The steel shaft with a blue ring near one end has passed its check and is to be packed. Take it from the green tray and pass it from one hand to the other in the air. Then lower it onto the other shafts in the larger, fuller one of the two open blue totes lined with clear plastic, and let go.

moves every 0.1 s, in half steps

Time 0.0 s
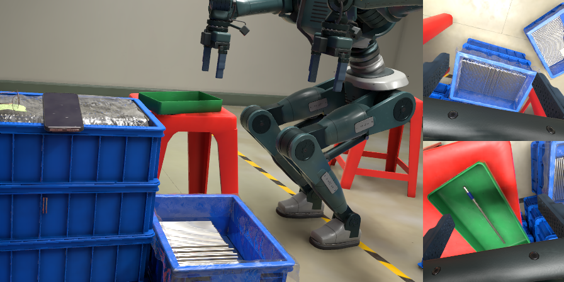C516 R509559647500600500536500407110e513512722 L580547585501600500536499407110e653476579

hold
R500498500 L500502500
Re498504500 L500510500e500510500
Re498510498 L500520500e500520500
Re498514498 L500526500e500528500
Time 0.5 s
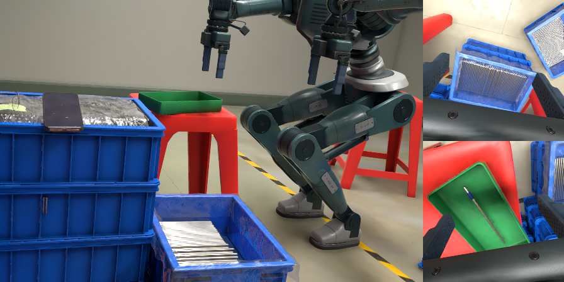C516 R509559647500600500536500407110e512513722 L580549585501600500536499407110e653478579

Re498516498 L500530500e500532500
Re498518496 L500534500e500536500
Re498518496 L500532500e500534500
Re498514496 L500528500e500530500
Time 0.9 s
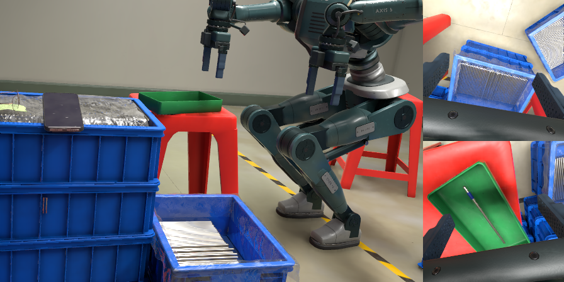C516 R509559647500600500536500407110e512517721 L580556585501600500536499407110e653486579

R502500500e498510498 L500522500e500522500
R500502500e500508498 L500514500e500514500
L500506500
hold
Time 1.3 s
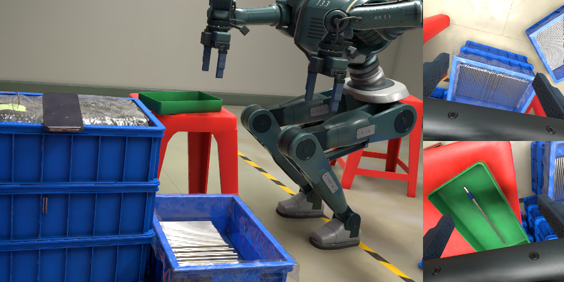C516 R509559647500600500536500407110e512518721 L580560585501600499536499407110e653489579

hold
hold
R489514519500490500460
R479530538500478500460
R472546546500474500460
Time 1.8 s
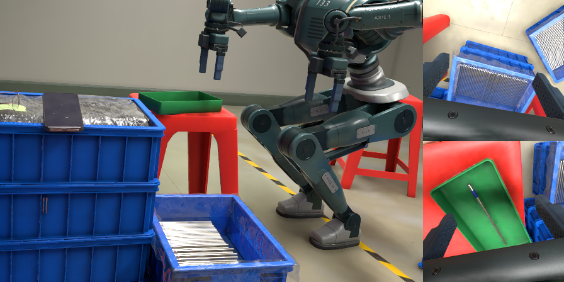C516 R506562651500600500543500410099e510520725 L580560585501600500536499407110e653489579

R473554544500472500460
R481548534500472500466
R489536519500476500500
R495520508500486500500
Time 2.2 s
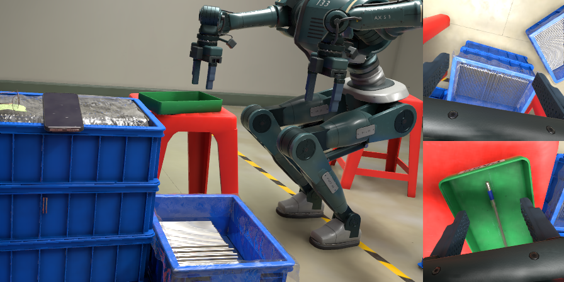C516 R502572658500600500561500421063e508525733 L580560585501600500536499407110e653489579

hold
hold
hold
R474516478500500500472
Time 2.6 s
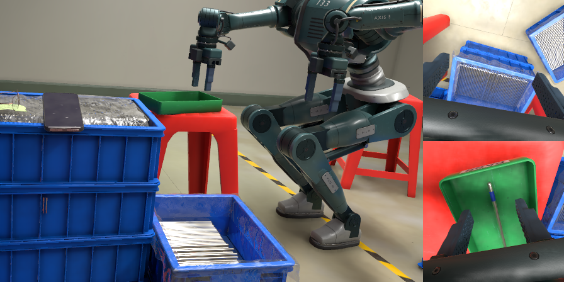C516 R501573658500600500562500422056e508525734 L580560585500600499536499407110e653489579

R447536458
R447552458
R457558467500500500479
R474552480
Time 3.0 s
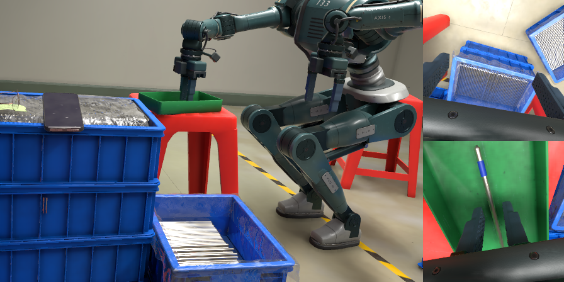C516 R491584650501600500562500422022e513526722 L580560585501600499536499407110e653489579

R489536491
R496518496
hold
hold
R500500500500500502478
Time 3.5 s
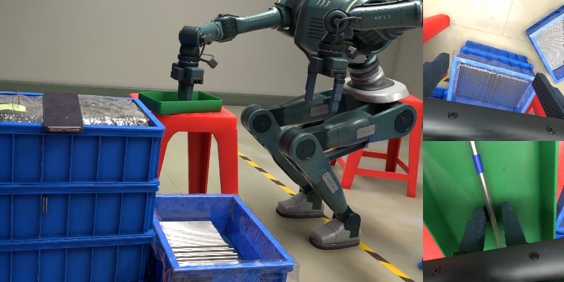C516 R490588649501600500563500422022e514527720 L580560585501600499536499407110e653489579

hold
hold
hold
hold
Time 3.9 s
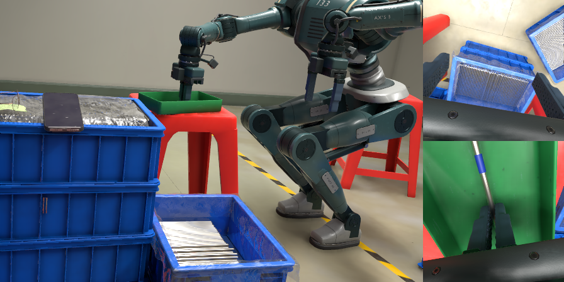C516 R490588649500600500563500422007e514527720 L580560585501600499536499407110e653489579

hold
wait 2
R500484500 L477492512509498507460
R502464496498502498500 L452484526517494515460
R507444487487504491500 L431476538524492520460
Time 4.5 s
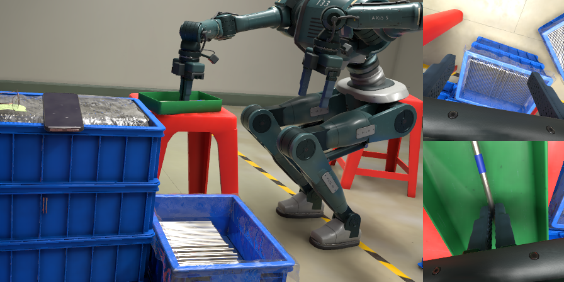C516 R490584649500600500562500422007e514526721 L575558588495600506538507408096e652492577

R512434479477504486500 L413472545528490522460
R516430469470506480500 L406470550528490524460
R519434460468508478500 L406470550528492524460
R522440452466508479500e498508506 L406470550528492524500
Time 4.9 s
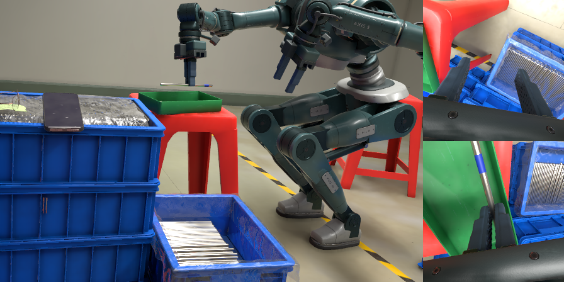C516 R493569643513597479556475421007e511523725 L555551598477594525540533415060e642511572

R526446444464508477500 L406470552528490526500
R529454437464508477500 L406472552528490526500
R529458437466508479500 L408474549528490524500
R527466440466508479500 L415482547528490524500
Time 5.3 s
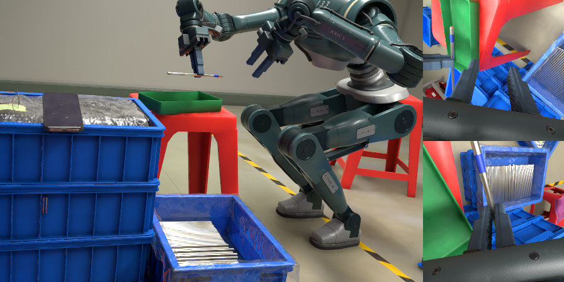C516 R500557628528582451543443430007e512526723 L532545611456579544537560429038e627527572

R526472446466508479500 L429490542528490524500
R519480456468508480500 L446498532524492522500
R512486469472506482500 L464502523520492519500
R507492485483504489500 L483502511511496511500
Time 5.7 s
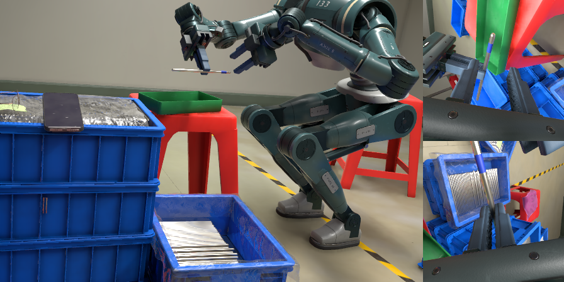C516 R504553619536565433530424443007e515533723 L522544618443563553531576443038e622535575

hold
L500500500
R498500500
hold
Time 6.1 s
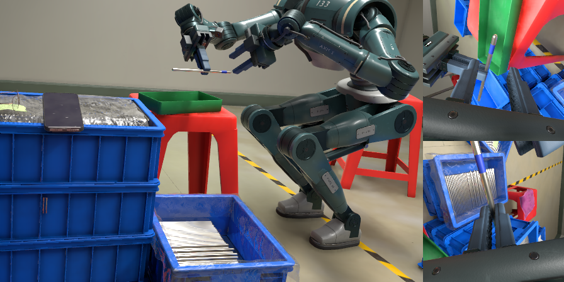C516 R504553619536564432530423443007e515534724 L521544618443562553530576443038e623536575

L496504502
L471522516
L446538530500500500492
L449540536
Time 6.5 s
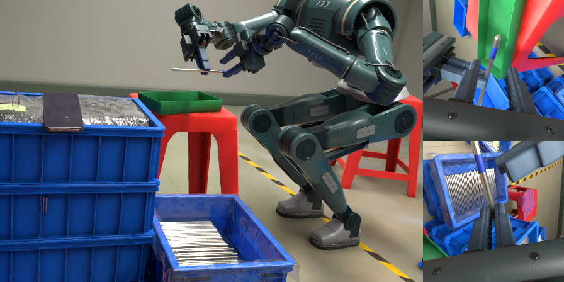C516 R504553619536564432530423443007e515534723 L514550622443562553530576443030e616540577

L464532529
L481520516
hold
hold
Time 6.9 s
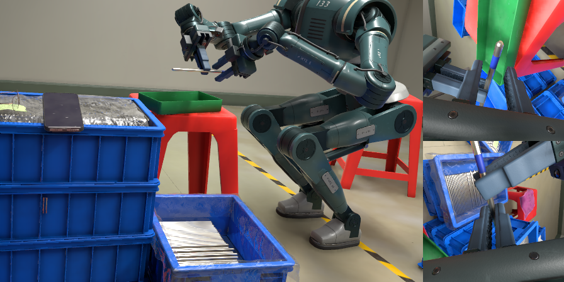C516 R504553619536564432530423443007e515534723 L510553625443562553530576443030e611544580

L500500500500500500470
hold
hold
hold
